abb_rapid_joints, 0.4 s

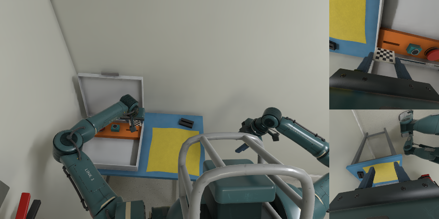R joints 68 70 -61 121 98 -84 -31, 386 -234 166, 5 34 -94, -99 16 1, 54. L joints 102 37 -114 84 -89 60 -144, 590 206 114, 29 -6 -95, 19 98 0, 59. Torso joints 371. Base. Camera -86 160 1034, 62 -9 -78, -11 -99 3
T_ROB_R: MoveAbsJ [67.6,69.8,-60.9,121.1,98.3,-83.8,-31.3], vmax, fine, tool0;
T_ROB_R: g_MoveTo 53.9;
T_ROB_L: MoveAbsJ [101.9,37.2,-114.4,83.8,-88.7,59.7,-144.0], vmax, fine, tool0;
T_ROB_L: g_MoveTo 58.8;
Set_torso [370.6];
Set_base [0.0,0.0,0.0];

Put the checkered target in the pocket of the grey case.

T_ROB_R: MoveAbsJ [67.7,69.8,-60.9,121.1,98.3,-83.9,-31.2], vmax, fine, tool0;
T_ROB_L: MoveAbsJ [99.5,39.6,-115.8,84.2,-90.8,56.7,-143.6], vmax, fine, tool0;
T_ROB_L: g_MoveTo 48.9;
Set_base [-0.1,-0.1,0.0];
